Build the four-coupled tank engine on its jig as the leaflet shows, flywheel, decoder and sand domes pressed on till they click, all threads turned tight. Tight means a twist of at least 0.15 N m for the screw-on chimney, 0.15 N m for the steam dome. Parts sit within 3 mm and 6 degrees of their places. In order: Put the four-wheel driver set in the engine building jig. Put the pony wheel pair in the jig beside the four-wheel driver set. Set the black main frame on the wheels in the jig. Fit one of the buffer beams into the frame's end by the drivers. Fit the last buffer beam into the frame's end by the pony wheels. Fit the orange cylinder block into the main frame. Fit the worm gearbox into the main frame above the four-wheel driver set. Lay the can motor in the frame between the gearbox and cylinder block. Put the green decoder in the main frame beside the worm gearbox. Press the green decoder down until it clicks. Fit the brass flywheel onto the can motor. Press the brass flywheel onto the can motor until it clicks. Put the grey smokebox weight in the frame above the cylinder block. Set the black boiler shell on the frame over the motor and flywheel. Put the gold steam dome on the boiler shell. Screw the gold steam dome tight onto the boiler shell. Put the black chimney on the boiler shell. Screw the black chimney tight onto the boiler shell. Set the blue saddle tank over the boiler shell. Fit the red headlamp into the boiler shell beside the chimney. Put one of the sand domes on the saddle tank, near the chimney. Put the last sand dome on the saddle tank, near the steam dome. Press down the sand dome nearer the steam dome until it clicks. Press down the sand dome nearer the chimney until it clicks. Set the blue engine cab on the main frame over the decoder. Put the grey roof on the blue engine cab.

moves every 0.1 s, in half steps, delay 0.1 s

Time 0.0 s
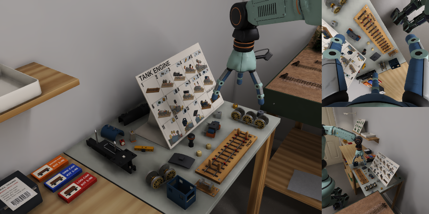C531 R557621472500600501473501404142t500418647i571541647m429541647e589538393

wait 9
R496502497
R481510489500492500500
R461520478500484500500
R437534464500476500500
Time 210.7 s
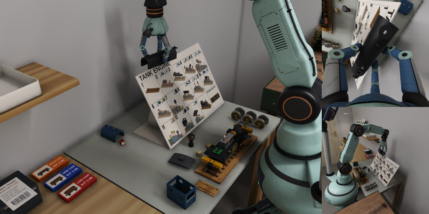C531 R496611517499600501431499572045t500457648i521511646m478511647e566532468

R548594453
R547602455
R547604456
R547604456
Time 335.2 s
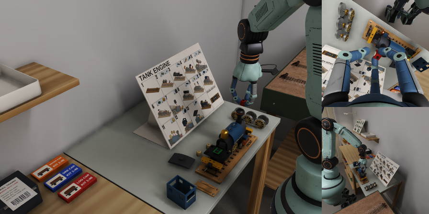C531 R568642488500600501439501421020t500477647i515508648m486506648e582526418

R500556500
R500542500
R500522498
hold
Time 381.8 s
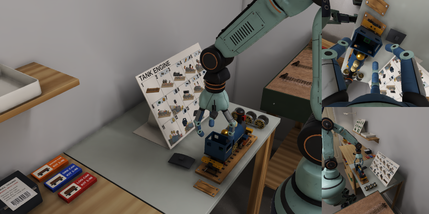C531 R534645456499600503422498562070t500435647i528516650m472516650e583525410

Ri495497497
hold
hold
R490498500500512500500
R480498499500528500500
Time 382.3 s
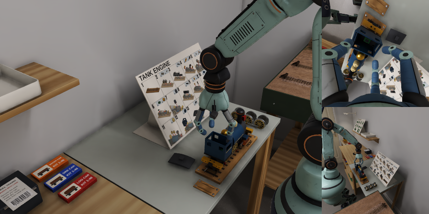C531 R534645456499600503423498563062t500436647i523513647m477513647e583525410

R467504501498546500500
R461512502498560500500
R460528508498566502500
R461542514500570502500
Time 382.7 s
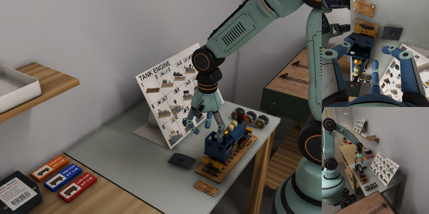C531 R527647456500600502451498587062t500436647i523513647m477513647e576527415

R465552519500572502500
R464558523500572502500
R464560525498570500500
R464558525498568500500
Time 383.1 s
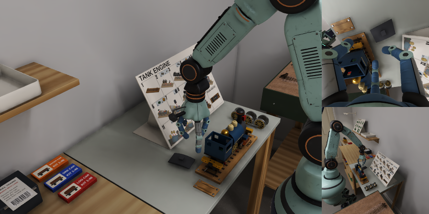C531 R519659461500600501503499600062t500436647i523513647m477513647e563533425

R470552522500560502500
R479544517502550502500
R488534510500532500500
R493526503500514500500
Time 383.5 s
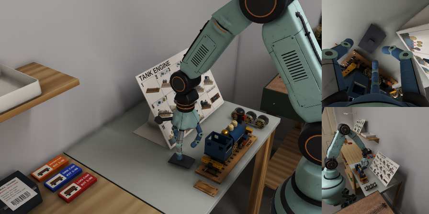C531 R513669465500600500544500590062t500436647i523513647m477513647e554539431

R498514502
hold
R502500500
hold
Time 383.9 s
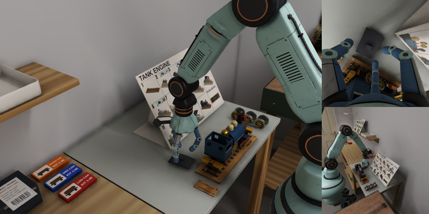C531 R512672465500600500547500589062t500436647i523513647m477513647e553540432

R500504500500502500500t500499500
R500518500
R502532500500502500500
R502534500500502500500
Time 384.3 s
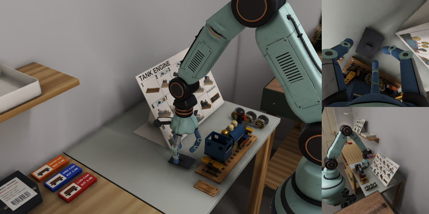C531 R513675465500600500547500588062t500436647i523513647m477513647e551542434

R500530500
R500518500
hold
hold
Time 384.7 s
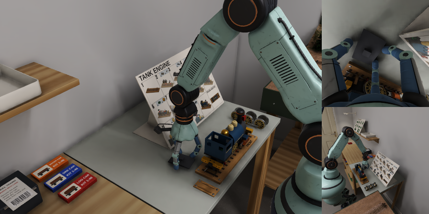C531 R513680465500600500548500588063t500435647i523513647m477513647e549544435

hold
Rt500511501
hold
Rt500511501
Rt500508500
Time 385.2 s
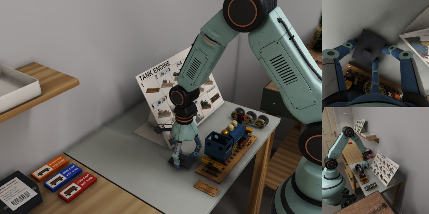C531 R513680465500600500548500588056t500445648i523513647m477513647e549544435

Rt500508499
Rt500509499m501499499
Rt500510499i500498499
Rt500511499i500496499m500496499
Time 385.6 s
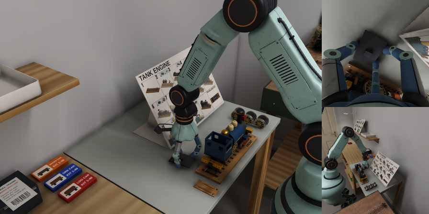C531 R513680465500600500548500588055t500449647i523515647m477516647e549544435

Rt500512499i500494499m500494499
Ri499493499m501493499
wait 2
R500476500500502500500
R504448501
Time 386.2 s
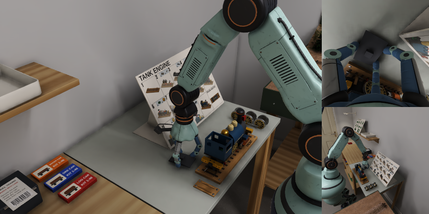C531 R513676466500600500549500587054t500450647i523515647m477516647e550543434

R512420498500504500500
R519398497500506500500
R527386494500508500500
R536388489500508498500
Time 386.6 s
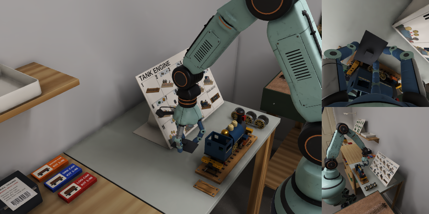C531 R517657465499600500552500585054t500450647i523515647m477516647e564533425

R551404481500508498500
R566424476500510498500
R582452468500510498500
R588478465500510498500
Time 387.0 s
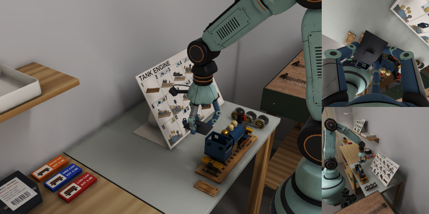C531 R533640458499600501559499581054t500450647i523515647m477516647e582525411

R571504472500510498500
R547524481498508498500
R524532491
R507530497
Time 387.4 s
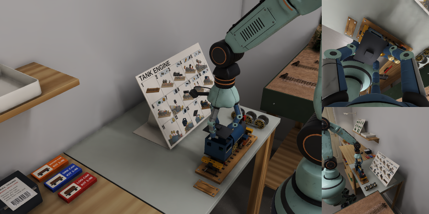C531 R542644455500600501562500578054t500450647i523515647m477516647e588525406

R500518500500500500500
hold
hold
hold
R502504500502500500500
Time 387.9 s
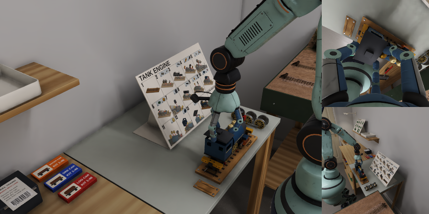C531 R542646455500600501562500578054t500450647i523515647m477516647e586525407

R502506498
R502508498502500498500
R502508500
R500508500500500500500
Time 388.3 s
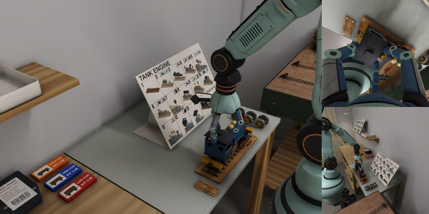C531 R543647455501600502562498578054t500450647i523515647m477516647e586525408

R500508500
R500506500
R500504500
R500504500
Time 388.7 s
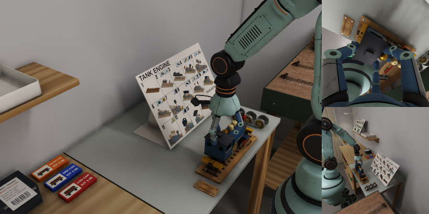C531 R543649455500600502562498578054t500450647i523515647m477516647e585525409

R500504500
hold
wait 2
Rt500502500i500498500m500498500
Rt500501500i500499500m500499500
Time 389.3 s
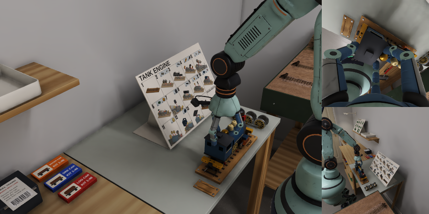C531 R543649455500600502562498578056t500449647i523516647m477516647e585525409

Rt500499500i501500500m499500500
Rt500498500i503501500m497501500
Rt500496500i505502500m495502500
Rt500483499i527514499m473514499
Rt500482499i527514499m472514499
Rt500490499i521511499m479510499
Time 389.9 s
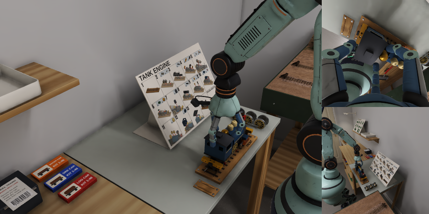C531 R543649455500600502562498578102t500432647i547528647m453528647e585525409

Rt500502499i509504499
Rt500508500
Rt500508500
hold
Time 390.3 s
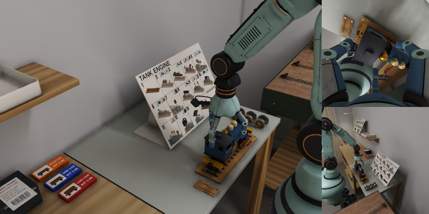C531 R543649455500600502562498578104t500439646i552530646m449530646e585525409

R500496500t500502500
R500482500
R500462500
R500438500
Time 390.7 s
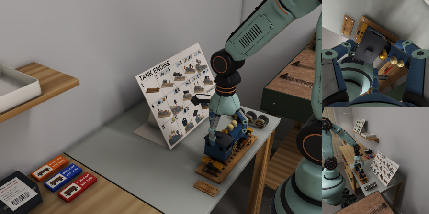C531 R542645455500600502562498578103t500440646i552530646m449530646e587525406

R500422500
R500420500
R500432500
R500456502
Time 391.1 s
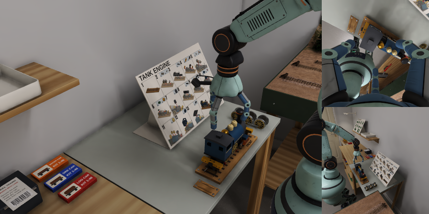C531 R543629455500600502562498578103t500440646i552530646m448530646e596524398

R500476502
R500490500
hold
hold
